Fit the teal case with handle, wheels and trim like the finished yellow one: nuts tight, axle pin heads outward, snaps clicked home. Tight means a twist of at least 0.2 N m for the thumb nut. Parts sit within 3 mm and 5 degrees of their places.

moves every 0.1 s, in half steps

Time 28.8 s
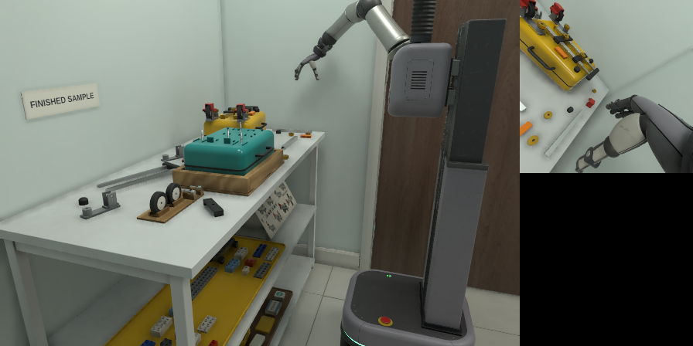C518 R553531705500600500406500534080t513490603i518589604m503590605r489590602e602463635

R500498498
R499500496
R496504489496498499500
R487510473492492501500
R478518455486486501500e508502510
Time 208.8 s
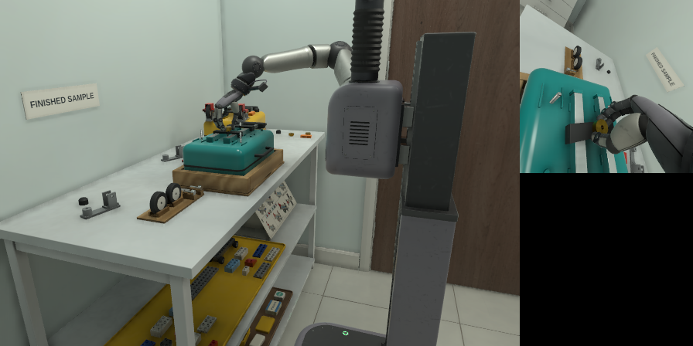C518 R475556543501600501408501460017t513524604i521553605m505554605r491536547e565503575

R500498498500624502500t502515495i498491497e488394429
R500498500500626502500e465416433
R500498500500632502500e444428429
R500496500502636502500t503517495i498490497m499491497
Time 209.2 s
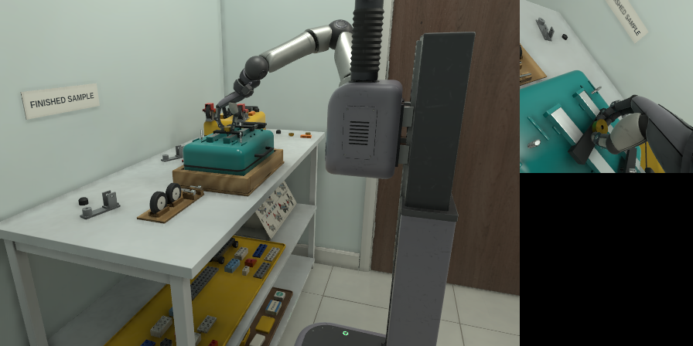C518 R475556543501600500407501538017t513524604i521553605m505555605r491536547e561488564

R500496498502638502500t503519493i498489496m499490496e412440405
R500498498502640502500t502514496i498492498m500493498
R501498496502640502500t500504499i500498499m501498499e405474408
R501498496502628502500t500499500i500501500m501501500
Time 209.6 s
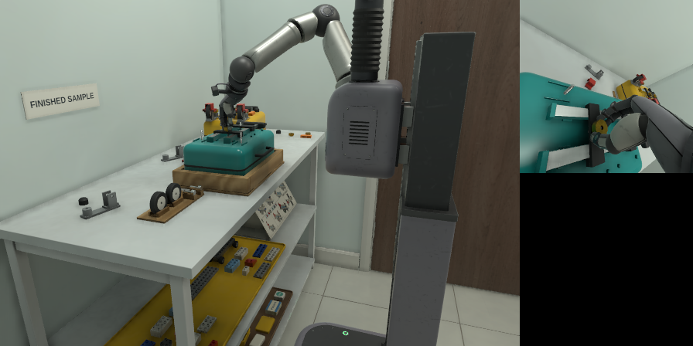C518 R475556543500600500463500593018t513523604i521553606m505554605r491536547e546479548

R501498494502590500500t500498500i500503500m500503500
R501500494500538500500t500497500i500504500m500503500
R501500496500472500500t500496500i500505500m500504500e517500517
R502500498500418500500t500495500i499508500m500506500r500499504
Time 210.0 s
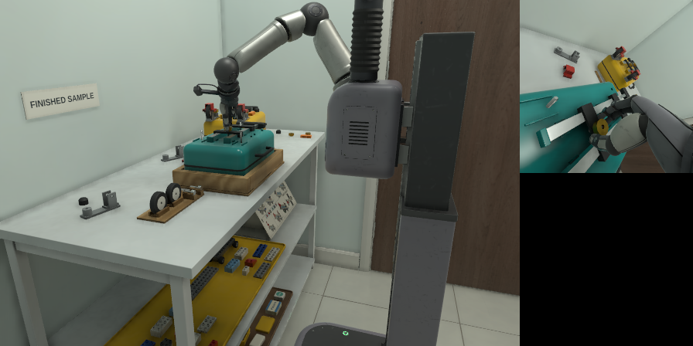C518 R474556542500600500494500600026t513520604i521558605m506559605r491536547e540479543

R502498500500386500500i499505500m499504500e578510575
R502498498500374500500r500499505
R500500498500370500500r500499504
R501500496500368502500m500499500r500499504e588562599
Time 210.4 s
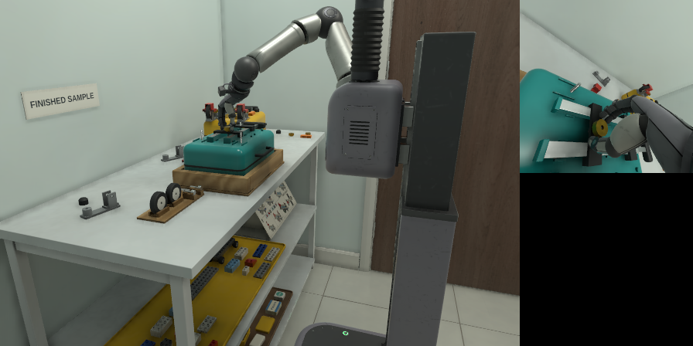C518 R475556543501600500433501574034t513516604i520563606m505563605r491534553e553481555

R501500496500368502500
R499498496500370502500e564598595
R498498498502372502500e544624593
R498498500502374502500t500504500i500495500m500496500e523624577
